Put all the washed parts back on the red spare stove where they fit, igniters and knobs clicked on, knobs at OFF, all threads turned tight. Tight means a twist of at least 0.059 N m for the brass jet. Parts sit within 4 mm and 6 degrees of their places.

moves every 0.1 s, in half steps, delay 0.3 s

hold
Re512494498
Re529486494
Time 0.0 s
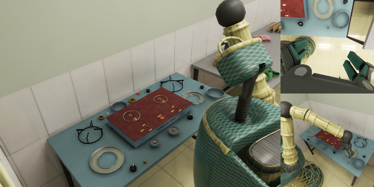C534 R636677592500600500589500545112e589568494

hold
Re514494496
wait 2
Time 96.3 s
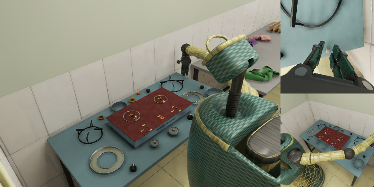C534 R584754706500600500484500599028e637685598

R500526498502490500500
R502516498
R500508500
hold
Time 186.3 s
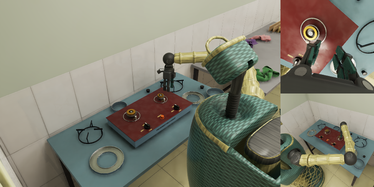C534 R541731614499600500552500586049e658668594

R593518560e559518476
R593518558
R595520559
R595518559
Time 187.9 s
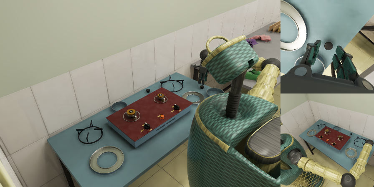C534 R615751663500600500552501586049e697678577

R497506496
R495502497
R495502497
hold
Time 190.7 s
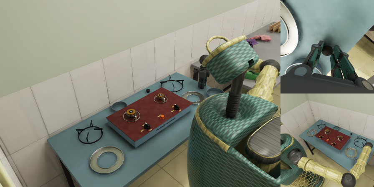C534 R615761664500600500552500586032e696681578

R498494498
R493488495
R478476485
R460468473
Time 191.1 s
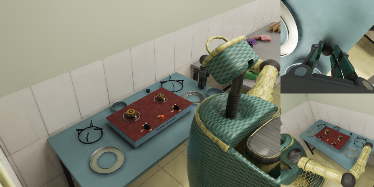C534 R615761664500600500552500586032e696681578

R436460458
R420460447e485496510
R407460440
R405464439
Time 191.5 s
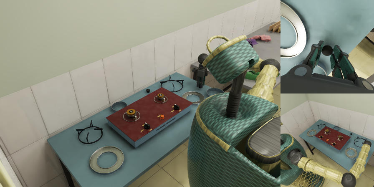C534 R609757660500600500552500586032e696680578

R405464439
R405464439e465492521
R407466440e463496521
R409468442
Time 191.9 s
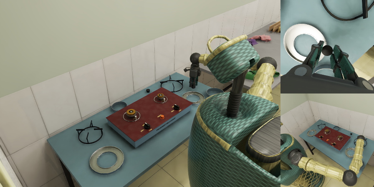C534 R590748647500600500552500586032e691677581

R414468445
R413466443
R407464440e445484524
R405462439e437486525
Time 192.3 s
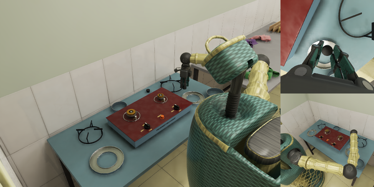C534 R570741633500600500552500586032e682675585

R407466438e437482523
R407464440e432476522
R409466442e430476520
R411468442e428480518
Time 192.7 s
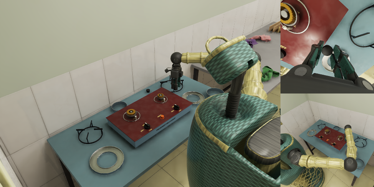C534 R551734620500600500552500586032e669671590

R420476447e431486516
R435488456e443492512
R456500472
R476508485
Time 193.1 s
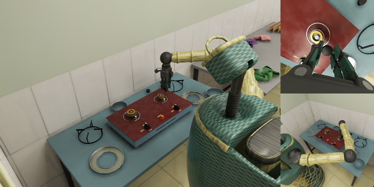C534 R532727608500600500552500586032e654666595

R489510493
R498508498
R500508500
R500510500
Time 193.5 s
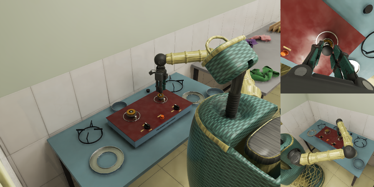C534 R524727602500600500552500586032e644665596

R500508498
R500506498
R500504498
hold
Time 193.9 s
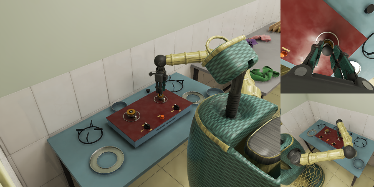C534 R524729602500600500552500586032e644665596

R500500500
hold
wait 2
R500502498
R498504500
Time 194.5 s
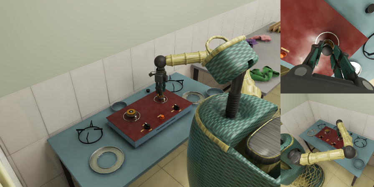C534 R524730602500600500552500586032e644666596

R498508500
R500510500
R500510498
R500508498
R500510498
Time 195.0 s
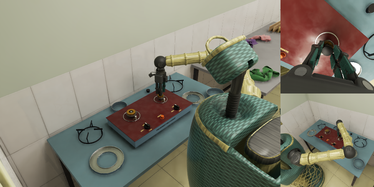C534 R524732602500600500552500586032e644666597

R500510500e502514502
R500510500e502514502
R500512500
R498508498
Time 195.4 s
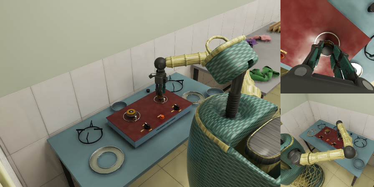C534 R524734602500600500552500586032e644666597

hold
hold
hold
R500500500500500500510
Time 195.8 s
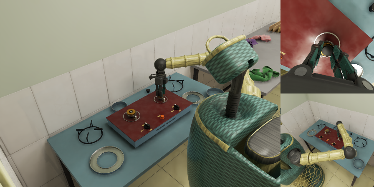C534 R524736602500600500552500586032e644668597

R500498500
hold
R500496498
R500498498
hold
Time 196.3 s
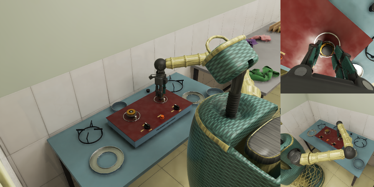C534 R524736602500600500552500586042e644668597

hold
hold
R500492498
R498486500
R497474506500498500500
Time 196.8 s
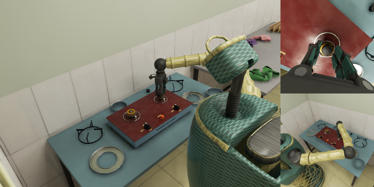C534 R524736602500600500552500586042e644668597

R494468515500496500500
R487474534500490500500
R479486553500486500507e474502504
R470506575500480500500e463514507
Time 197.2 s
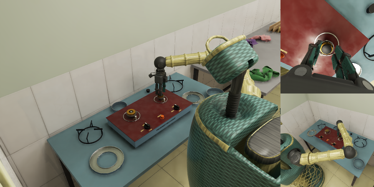C534 R523732603500600500551500586042e643667597

R466524590502476500500e451520509
R463534596502474500500e445520508
R463540598502474500500e440522506
R461540600502474502500e436520505
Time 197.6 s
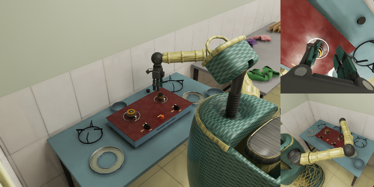C534 R518730617500600499540501592049e638667597

R461538600502474502500e430524504
R465540596502474500500e429526500
R466540590504476499500e425524498
R472544575504480501500e437528497
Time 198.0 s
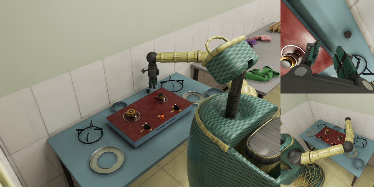C534 R510739638500600499521501598049e625671599

R477544556502486502500e451530495
R487542534502492500500
R492534515504496499500
R497526505
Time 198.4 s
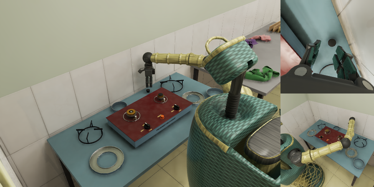C534 R503748656500600499505501600049e609677598

R500514500
R500508500
R500506498
hold
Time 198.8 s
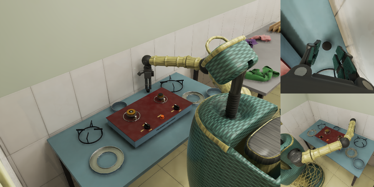C534 R501754659500600500502500600049e603681597

R500500500
R500500500
hold
hold
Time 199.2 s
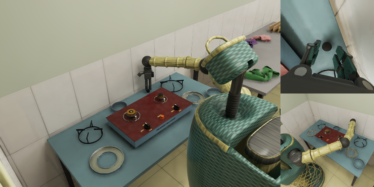C534 R501756659500600500502500600049e603682597

hold
R498504498
R495510497
R495518497
R497522496
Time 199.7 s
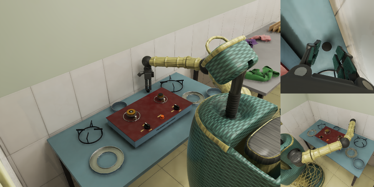C534 R501756659500600500502500600049e603682597

R497518496
R500512498e500514500
hold
hold
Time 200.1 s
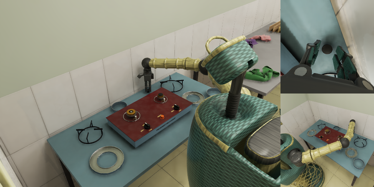C534 R501760658500600500502500600049e603683597

hold
R498498498500498502479
hold
R500500500500500500500
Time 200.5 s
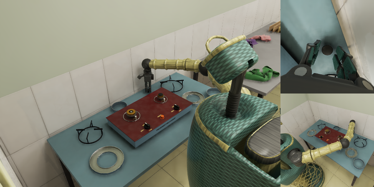C534 R501761658500600500502500600049e603685597

R500500500500502500493
hold
R500498498500500500500
hold
